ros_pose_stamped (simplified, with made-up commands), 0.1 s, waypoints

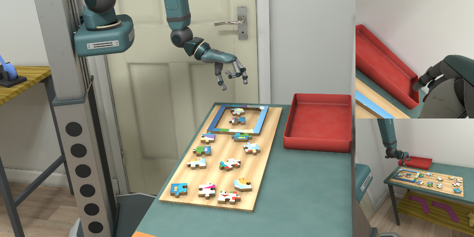R 490 -248 155, 26 -21 -94, 83 -44 33, 42, tips 15 8 125, 16 86 125, 6 44 75. Camera 304 -1659 699, -1 91 -42, 99 -4 -10
pose: {position: {x: 0.4895, y: -0.2479, z: 0.1546}, orientation: {x: 0.846, y: 0.505, z: 0.059, w: 0.162}}
gripper: {position: 0.0425}
thumb: {thumb_x: 0.0153, thumb_y: 0.0076, thumb_z: 0.1246}
index: {index_x: 0.0156, index_y: 0.0864, index_z: 0.1253}
middle: {middle_x: 0.0061, middle_y: 0.0438, middle_z: 0.0747}

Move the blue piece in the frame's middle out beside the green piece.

pose: {position: {x: 0.4896, y: -0.2477, z: 0.1073}, orientation: {x: 0.845, y: 0.506, z: 0.060, w: 0.163}}
thumb: {thumb_x: 0.0154, thumb_y: 0.0076, thumb_z: 0.1245}
index: {index_x: 0.0156, index_y: 0.0866, index_z: 0.1253}
middle: {middle_x: 0.0061, middle_y: 0.0438, middle_z: 0.0748}
